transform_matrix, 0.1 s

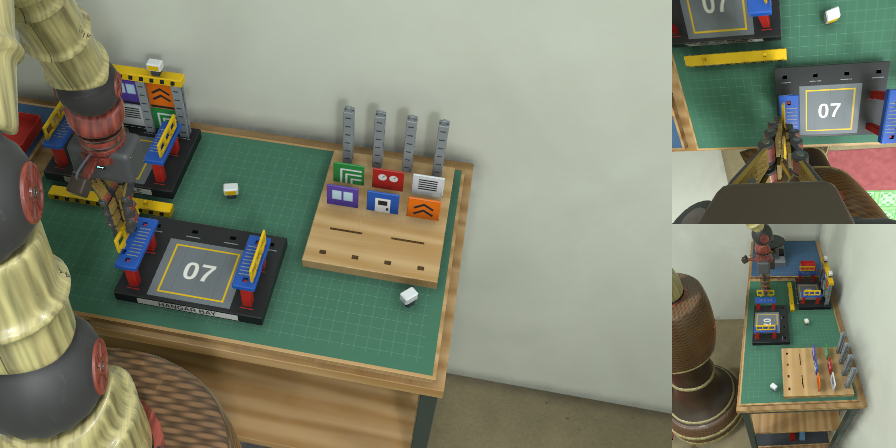R 461 114 143, 1 3 -100, -5 -100 -3, 2. Base. Camera -283 -338 1094, 64 10 -76, 16 -99 1
matrix: 0.999 -0.052 0.006 0.461 -0.052 -0.998 0.025 0.114 0.005 -0.026 -1.000 0.143; gripper: 0.002
base: 0.000 0.000 0.000

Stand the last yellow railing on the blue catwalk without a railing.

matrix: 0.999 -0.042 -0.001 0.461 -0.042 -0.999 0.033 0.116 -0.002 -0.033 -0.999 0.137; gripper: 0.000
